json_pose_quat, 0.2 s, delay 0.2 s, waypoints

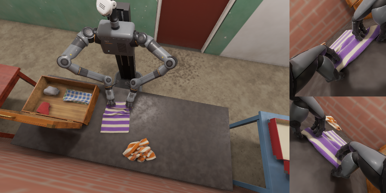R 493 -16 783, 22 7 -97, 94 23 23, 41, tips 16 19 124, 26 76 124, 6 76 125, -15 76 121. L 498 133 784, 23 -5 -97, -95 21 -24, 41, tips 16 -18 124, 26 -76 124, 6 -76 125, -15 -76 121. Base. Camera 930 286 1999, -39 -1 -92, -9 100 3
{"right": {"position": [0.493, -0.016, 0.783], "rotation": [0.066, 0.612, 0.782, 0.096], "gripper": 0.041, "thumb": [0.016, 0.019, 0.124], "index": [0.026, 0.076, 0.124], "middle": [0.006, 0.076, 0.125], "ring": [-0.015, 0.076, 0.121]}, "left": {"position": [0.498, 0.133, 0.784], "rotation": [0.075, -0.622, 0.774, -0.093], "gripper": 0.041, "thumb": [0.016, -0.018, 0.124], "index": [0.026, -0.076, 0.124], "middle": [0.006, -0.076, 0.125], "ring": [-0.015, -0.076, 0.121]}, "base": [0.000, 0.000, 0.000]}

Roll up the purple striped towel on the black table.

{"right": {"position": [0.497, -0.015, 0.780], "rotation": [0.076, 0.611, 0.781, 0.103], "gripper": 0.031, "thumb": [0.017, 0.024, 0.124], "index": [0.026, 0.072, 0.124], "middle": [0.006, 0.070, 0.124], "ring": [-0.015, 0.072, 0.121]}, "left": {"position": [0.501, 0.133, 0.779], "rotation": [0.084, -0.621, 0.772, -0.105], "gripper": 0.032, "thumb": [0.017, -0.023, 0.124], "index": [0.026, -0.072, 0.124], "middle": [0.006, -0.071, 0.125], "ring": [-0.015, -0.071, 0.121]}, "base": [0.000, 0.000, -0.001]}
